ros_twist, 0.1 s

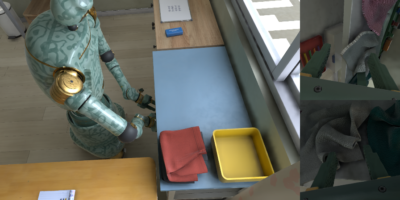R 518 -137 515, 80 17 -58, 22 -97 2, 44. L 456 -10 508, 79 -21 -57, 55 -13 82, 64. Base. Camera 466 -729 1695, -4 55 -83, 100 -3 -6

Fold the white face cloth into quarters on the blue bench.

right_twist: {linear: {x: 0.014, y: 0.003, z: -0.019}, angular: {x: 0.00, y: 0.00, z: 0.00}}
right_gripper: {position: 0.044}
left_twist: {linear: {x: 0.027, y: -0.007, z: -0.019}, angular: {x: 0.00, y: 0.00, z: 0.00}}
left_gripper: {position: 0.064}
cmd_vel: {linear: {x: 0.000, y: 0.000}, angular: {z: 0.00}}
